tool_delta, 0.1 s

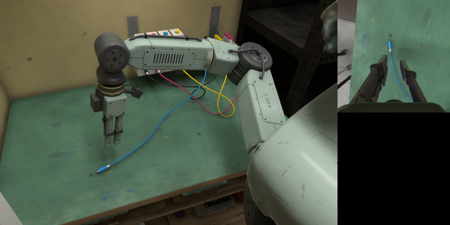R -162 513 528, -14 99 -5, -51 -3 86, 29. Base. Camera 628, 0 63 77, 100 0 0

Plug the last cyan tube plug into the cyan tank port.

R522488538506501491500 B500500500
